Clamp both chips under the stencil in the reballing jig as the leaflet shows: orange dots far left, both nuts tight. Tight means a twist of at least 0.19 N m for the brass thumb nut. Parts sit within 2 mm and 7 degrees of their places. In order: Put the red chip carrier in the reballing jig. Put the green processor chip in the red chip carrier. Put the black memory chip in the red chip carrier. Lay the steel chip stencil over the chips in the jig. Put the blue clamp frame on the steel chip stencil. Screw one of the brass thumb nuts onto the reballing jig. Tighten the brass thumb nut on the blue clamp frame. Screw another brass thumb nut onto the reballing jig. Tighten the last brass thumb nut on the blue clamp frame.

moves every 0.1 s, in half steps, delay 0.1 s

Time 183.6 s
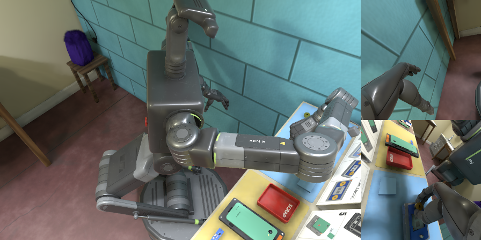C549 R591712388502600500401502484016t515529624i525559625m506560625r490543556l478542551e570647339 L527771501500600500400500492096t515512623i521394624m504394625r487393622l472396602e484669554

R504498498502624500500
R502498498500626500500t501518494i497490496m499487494e457496406
R502498498502626500500
R502498498502626500500e441482407
R504498498502626498500
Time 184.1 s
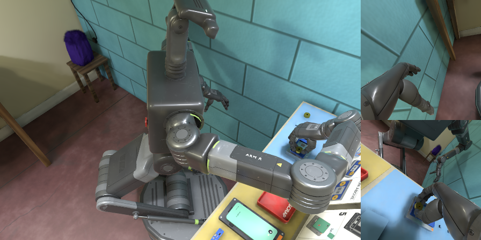C549 R591712389501600499434502575016t515529624i524559625m506561625r490543556l478542551e562647320 L527771501500600500400500492096t515512623i521394624m504394625r487393622l472396602e483669554

R504498498500624498500
R502498498502610498500e447462449
R502498496502596498500
R502498496502586498500e470432494
R502498496502574500500
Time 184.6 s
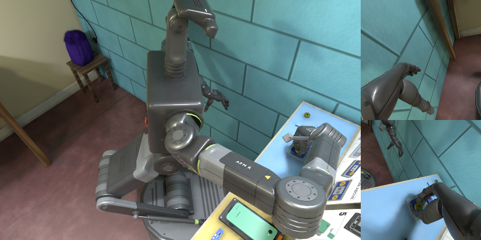C549 R591712390500600498519502598016t516529624i524560625m506560625r490543556l478542551e549639305 L527770501500600500400500492096t515512623i521394624m504394625r487393622l472396602e483669554

R502498496502562500500
R500498496500556500500e493450518
R500498496500554500500e496482506
R500500496500560500500e501522490
R500500496500572500500e509548484
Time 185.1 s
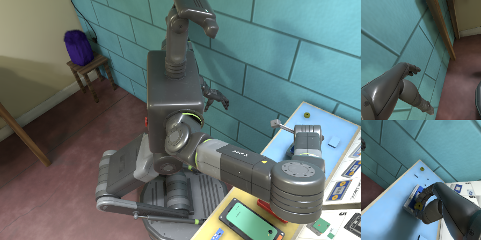C549 R591712390499600499564502577016t516529624i524559625m506560625r490543556l478542551e546626308 L527771501500600500400500492096t515512623i521394624m504394625r487393622l472396602e484669554

R500498496500582500500
R500498496500596498500
R500498496498610498500
R500498496498620500500e562490585
R500498496500624500500
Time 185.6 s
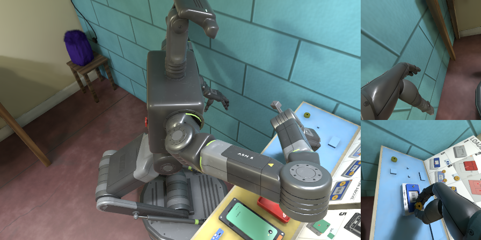C549 R592712390499600499600502510016t516529624i524560625m506560625r490543556l478542551e552634311 L527770501500600500400500492096t515512623i521394624m504394625r487393622l472396602e484669554

R498498496500624500500e560494609
R498496496498624500500
R498496496498612500500e539504592
R498498496498590500500
R498496498498558500500
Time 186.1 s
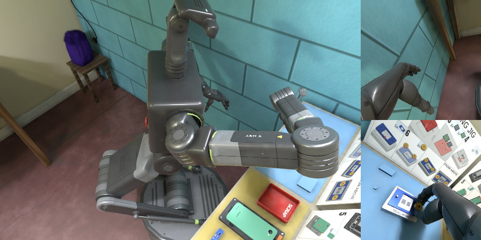C549 R593712389499600501563501422016t515529624i524559625m506559625r490543556l478542551e565633335 L527771501500600500400500492096t515512623i521394624m504394625r487393622l472396602e484669554

R498496498500528500500
R498498498t500510498i499495499m500494498
R498498498500496500500t501500500i500501500m500499500
R498500498500480500500t500499500m500501500
R498500498500460500500t500499500i500502500m500502500
